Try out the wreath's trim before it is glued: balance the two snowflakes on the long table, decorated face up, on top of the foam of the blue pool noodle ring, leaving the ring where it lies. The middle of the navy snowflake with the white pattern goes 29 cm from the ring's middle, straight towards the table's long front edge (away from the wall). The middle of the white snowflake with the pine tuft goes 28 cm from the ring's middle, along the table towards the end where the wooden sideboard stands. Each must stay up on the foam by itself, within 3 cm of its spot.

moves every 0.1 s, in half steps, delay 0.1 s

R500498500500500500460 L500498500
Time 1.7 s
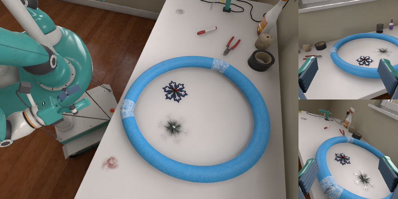C562 R448608318581507558556459428096e414535303 L460593434583507444444517419096e371530473

R504500503497498504460
R511506508494496511460
R522512514489492519460
R533518519486488526460
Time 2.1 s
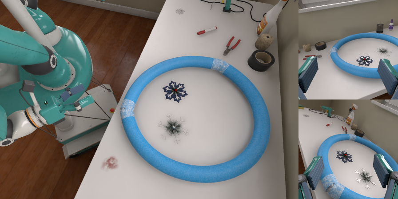C562 R450609319579513560560460431075e415534305 L460593434583507444444517419096e371530473

R539520522485488530471
R543522525485492530500
R551526526487494532500
R556530531489496535500
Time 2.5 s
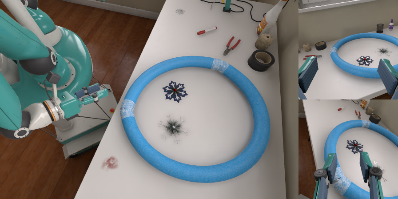C562 R459614324568536564573468440039e417529317 L460593434583507444444517419096e371530473

R562532534491500535500
R566534534493506535500
R566534534495512534500
R566532534495516532500
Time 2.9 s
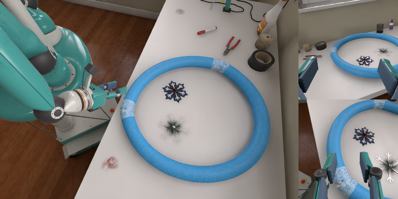C562 R475623332555558560579487440039e417526322 L460593434583507444444517419096e371530473

R566532534497520530500
R564532532497524530500
R562530530496526528500
R560530531496528524500
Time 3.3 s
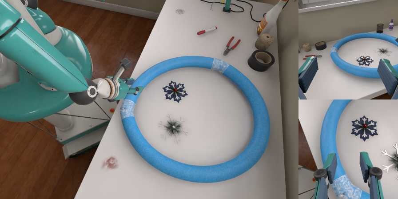C562 R489630340549572550570502428039e423528321 L460593434583507444444517419096e371530473

R558528529495530521500
R554528529495530519500
R555526527495532517500
R553524526496534516500
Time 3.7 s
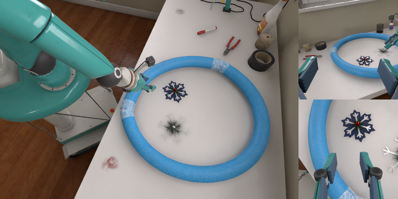C562 R502637346547581536551509414039e433531321 L460593434583507444444517419096e371530473

R551522526494534513500
R551522524494534511500
R549520524495534509500
R549520522493534507500
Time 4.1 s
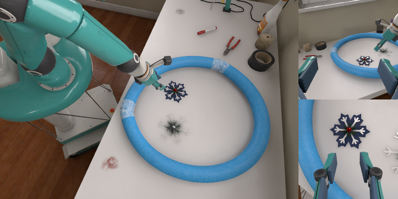C562 R513643352547586520527508404039e444536325 L460593434583507444444517419096e371530473

R547518521493534505500
R545518521493536503500
R545516521492536501500
R543516521492536499500
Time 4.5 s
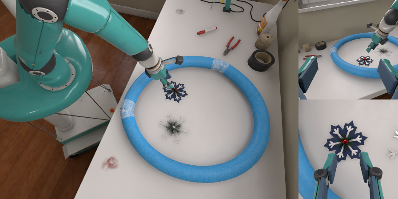C562 R523648357547588503500503400039e455541333 L460593434583507444444517419096e371530473

R536514518494530497500
R526510512496522497500
R515504506498514498500
hold
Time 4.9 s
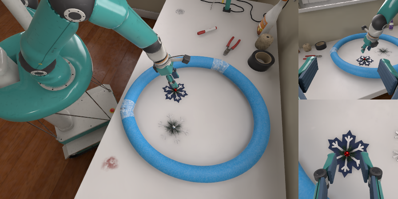C562 R529651359548588492482500402039e461545338 L460593434583507444444517419096e371530473

hold
hold
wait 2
R498496500
hold
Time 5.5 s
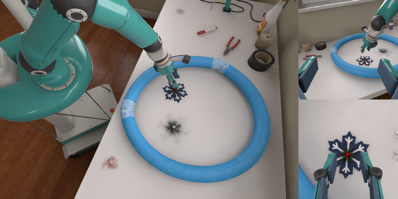C562 R529651359548587491482500402039e462545339 L460593434583507444444517419096e371530473

R500496500
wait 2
R504520501
R510544502
R514564502498500500500
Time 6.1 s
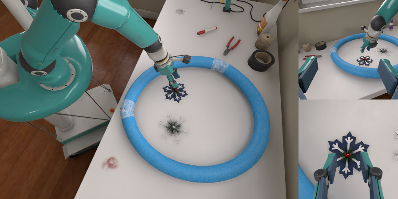C562 R529652360548587491482500402039e463546339 L460593434583507444444517419096e371530473

R512568502
R508556501500500500500
R504538499
R500520498
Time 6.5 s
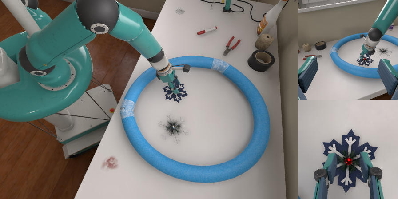C562 R532666360547588491482499402039e471556341 L460593434583507444444517419096e371530473

R498508500
hold
R500498500
hold
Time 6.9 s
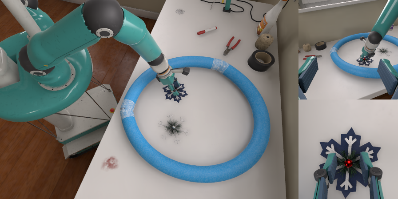C562 R532670360548587491482500402039e473558341 L460593434583507444444517419096e371530473

R500498500500500500460
hold
hold
hold
hold
